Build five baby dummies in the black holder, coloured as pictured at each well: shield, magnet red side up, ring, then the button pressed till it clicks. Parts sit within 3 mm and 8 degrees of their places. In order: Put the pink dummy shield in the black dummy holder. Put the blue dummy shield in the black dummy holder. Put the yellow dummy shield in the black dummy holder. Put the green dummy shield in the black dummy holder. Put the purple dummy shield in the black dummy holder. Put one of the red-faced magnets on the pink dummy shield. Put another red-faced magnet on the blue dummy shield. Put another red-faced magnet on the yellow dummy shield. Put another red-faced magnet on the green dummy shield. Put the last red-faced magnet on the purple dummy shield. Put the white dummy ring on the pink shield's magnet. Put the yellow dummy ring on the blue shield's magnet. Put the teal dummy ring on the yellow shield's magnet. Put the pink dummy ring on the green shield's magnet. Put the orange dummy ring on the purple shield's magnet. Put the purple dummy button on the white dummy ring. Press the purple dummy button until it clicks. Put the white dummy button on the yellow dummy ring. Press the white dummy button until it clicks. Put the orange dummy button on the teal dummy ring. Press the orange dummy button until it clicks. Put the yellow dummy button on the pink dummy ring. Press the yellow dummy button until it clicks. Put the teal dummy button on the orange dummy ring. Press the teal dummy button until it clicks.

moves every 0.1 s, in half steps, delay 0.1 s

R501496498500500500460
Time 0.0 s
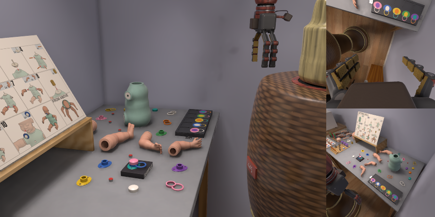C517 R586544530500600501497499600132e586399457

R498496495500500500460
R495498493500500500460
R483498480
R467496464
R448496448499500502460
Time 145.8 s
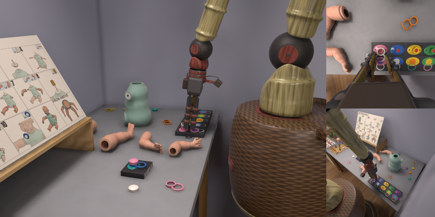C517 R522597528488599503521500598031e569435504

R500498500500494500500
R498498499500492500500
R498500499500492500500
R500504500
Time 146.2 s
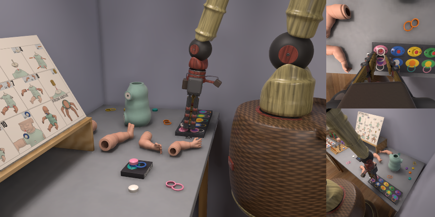C517 R521598528488599502516500599031e569435504

R503506499
R503504499498500495500
R500504500499500488500
R497504501499500484500
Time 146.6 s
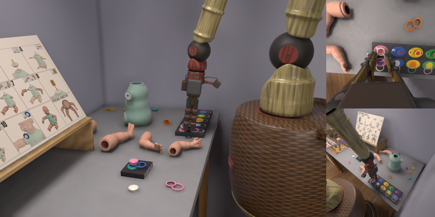C517 R521599527491600501515500599031e567436505

R496504503499500484500
R499500502498500490500
hold
R504496500
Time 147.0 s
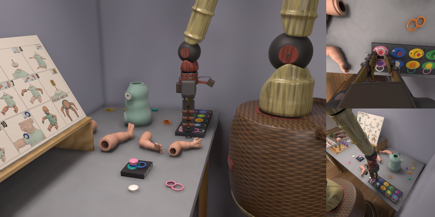C517 R520600528500600500515500599031e561437507

hold
hold
hold
hold
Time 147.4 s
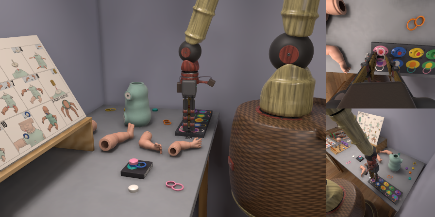C517 R520600528500600500515500599031e561437507

R503496499500500500510
R503496499500500500507
hold
hold
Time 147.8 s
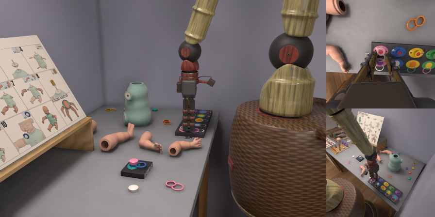C517 R520600528500600500515500599034e561437507

hold
hold
hold
hold
R503488499
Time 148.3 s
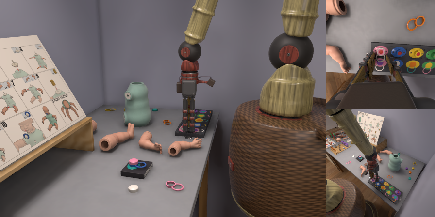C517 R520600528500600500515500599038e561437507

R500472500500500500509
R495444506500498500500
R489422517500496500500
R478414536500494500500
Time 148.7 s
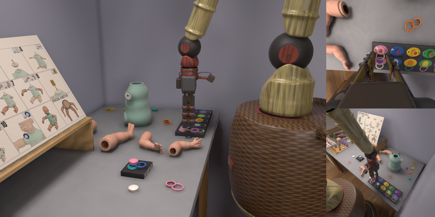C517 R520596528500600500515500599038e565434505

R465416554500492500500
R454420567498490499500
R451424569498488499500
R450426571500488500500
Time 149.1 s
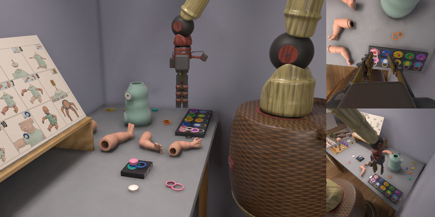C517 R513576539500600500509500600047e572429503

R448426570502488501500
R446430569503486499500
R444438570501486498500
R436456573500486500500
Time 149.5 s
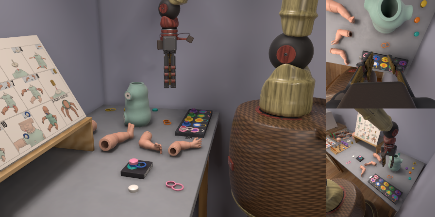C517 R503563552500600500501500600047e569428507

R429474577502486501500
R425490577502484501500
R424496574501484503500
R423498572501486503500
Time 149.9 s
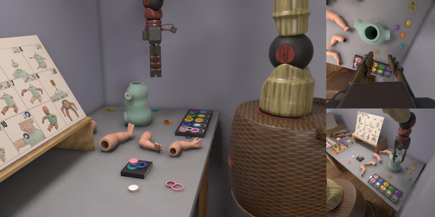C517 R486555571501600500488501599047e558432517

R424500570502486501500
R421514566502484501500
R421532562501486503500
R425550557503486504500
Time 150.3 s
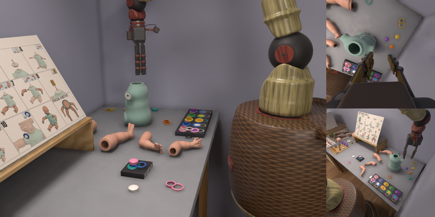C517 R469556586501600499477501597047e543442529

R431562551503488504500
R433568547501488503500
R432570545502488501500
R430572544504488502500
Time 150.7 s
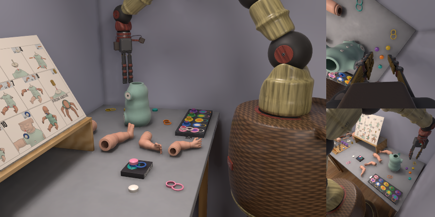C517 R452569598501600499468501595047e529459540

R432574538503488504500
R444576533503490504500
R457576524501492503500
R474562512
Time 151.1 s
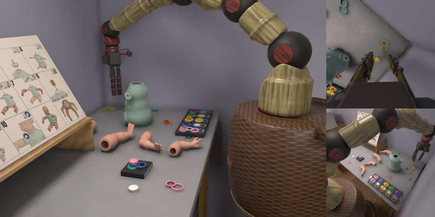C517 R439584607501600499460501592047e517480548

R489546504
R499524497
R504510495
R502500496
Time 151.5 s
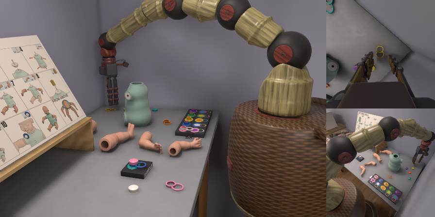C517 R434597610501600499458501591047e513489551

hold
hold
R503496499
hold
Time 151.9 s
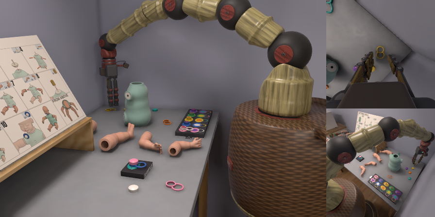C517 R434598610500600500458500591047e513490551

hold
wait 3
R504494495
hold
hold
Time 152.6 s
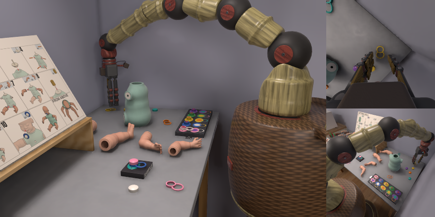C517 R434598610500600500458500591047e513489551

R502496496
hold
hold
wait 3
R504502497
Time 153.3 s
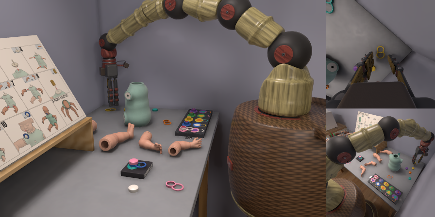C517 R434597609500600500458500591047e513489550

R504512497500498500500
R504520497500496500500
R503524499
R503522499
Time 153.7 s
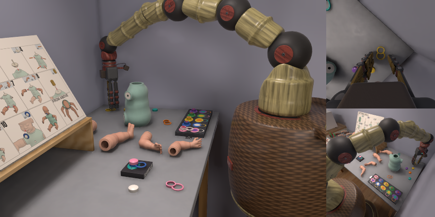C517 R434601609500600500456501590047e513491551

R504516497502498501478
R504506497
R504500497
R504500497
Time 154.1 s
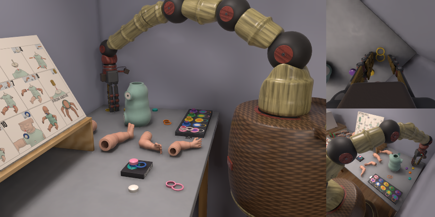C517 R434605610500600500456500590047e512493551

hold
hold
hold
hold
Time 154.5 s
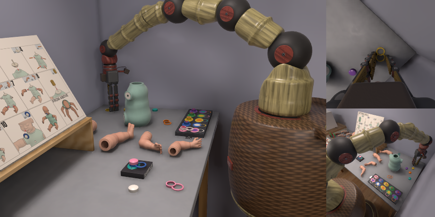C517 R434605610500600501456499590032e512493551

R504490497
R504474495
R510444494500502500500
R522420491499504502500
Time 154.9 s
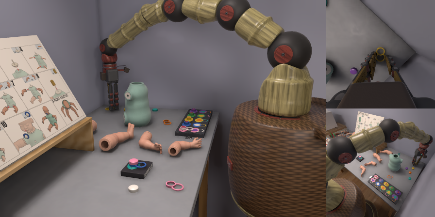C517 R435602609500600500456500590031e513491551

R543410481499508502500
R560412473497510501500
R571416468497512501500
R577422466497514501500
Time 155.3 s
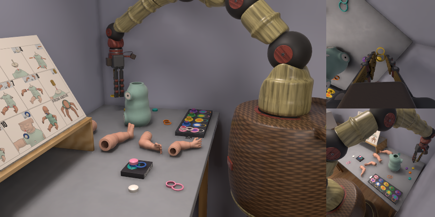C517 R444584605498600500461499592031e521474547

R577426460498514499500
R576428459498514499500
R576428457497514501500
R576428457497514501500
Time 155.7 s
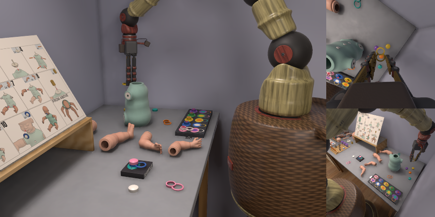C517 R460569597496600500471499596031e534454538

R578432454499516502500
R581442448498516499500
R584460441497516501500
R585478439497518501500
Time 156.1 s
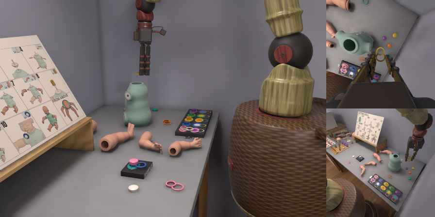C517 R477556587494600500482499598031e550439528

R588494434499518502500
R586502433499518502500
R582518433499518502500
R574534434497516501500
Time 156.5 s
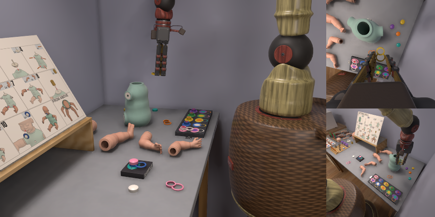C517 R495555573491600501496499600031e566430515

R569554436497514501500
R563562439499514502500
R561566439500514500500
R562566437500514500500
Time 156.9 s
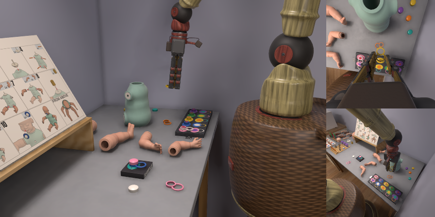C517 R508566561490599501506500600031e574428508

R559568438501514503500
R554570439501514503500
R545572449499512502500
R534572461499508502500
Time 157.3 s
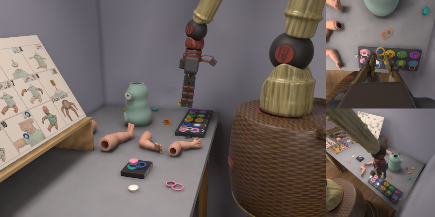C517 R520582548489599502516499599031e576430505

R520560477
R509542491
R504522497
R503510499
